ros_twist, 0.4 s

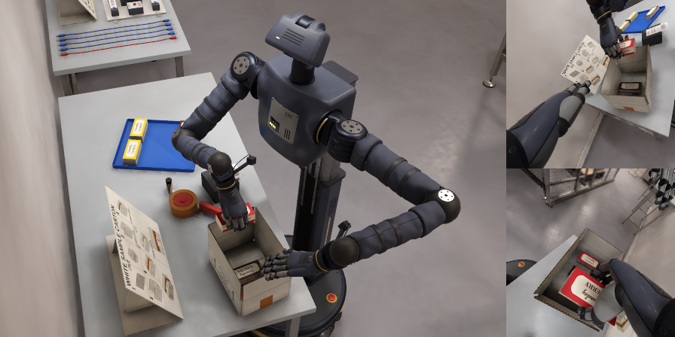R 345 53 249, -16 -22 -96, 20 95 -25, 51, tips 14 13 124, 21 79 125, 4 79 126, -13 78 121, -28 75 109. L 401 391 341, 0 0 -100, -50 87 0, 30, tips 55 -104 74, 27 -144 97, 4 -153 102, -17 -144 98, -40 -122 85. Base. Camera 1077 950 1648, -46 -53 -71, -76 65 2

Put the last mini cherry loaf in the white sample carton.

right_twist: {linear: {x: 0.001, y: 0.003, z: -0.162}, angular: {x: 0.00, y: 0.00, z: 0.00}}
right_gripper: {position: 0.036}
right_thumb: {thumb_x: 0.000, thumb_y: 0.000, thumb_z: 0.000}
right_index: {index_x: 0.000, index_y: 0.000, index_z: 0.000}
right_middle: {middle_x: 0.000, middle_y: 0.000, middle_z: 0.000}
right_ring: {ring_x: 0.000, ring_y: 0.000, ring_z: 0.000}
right_little: {little_x: 0.000, little_y: 0.000, little_z: 0.000}
left_twist: {linear: {x: 0.000, y: 0.000, z: 0.000}, angular: {x: 0.00, y: 0.00, z: 0.00}}
left_gripper: {position: 0.030}
left_thumb: {thumb_x: 0.000, thumb_y: 0.000, thumb_z: 0.000}
left_index: {index_x: 0.000, index_y: 0.000, index_z: 0.000}
left_middle: {middle_x: 0.000, middle_y: 0.000, middle_z: 0.000}
left_ring: {ring_x: 0.000, ring_y: 0.000, ring_z: 0.000}
left_little: {little_x: 0.000, little_y: 0.000, little_z: 0.000}
cmd_vel: {linear: {x: 0.000, y: 0.000}, angular: {z: 0.000}}
